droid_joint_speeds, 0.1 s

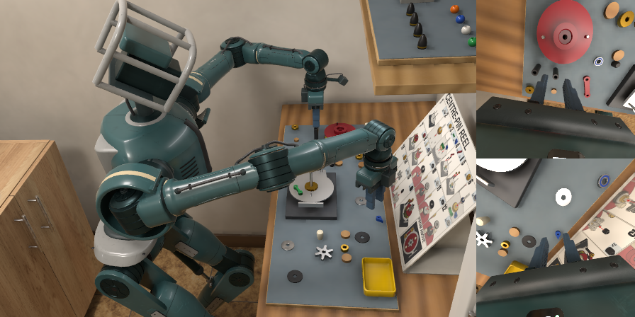R joints 105 -7 -124 43 -53 77 81, 586 9 79, 2 1 -100, 64 77 2, 29. L joints 91 72 -86 103 92 -95 31, 432 380 87, 0 -1 -100, -1 -100 1, 30. Torso joints 292. Base. Camera 452 -965 976, -17 78 -60, 99 13 -11

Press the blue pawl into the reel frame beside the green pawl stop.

[-0.23, -0.13, -0.05, -0.41, 0.01, 0.04, 0.12, 0.73, 0.00, 0.00, 0.00, 0.00, 0.00, 0.00, 0.00, 0.72, -0.001, 0.000, 0.000, 0.00]
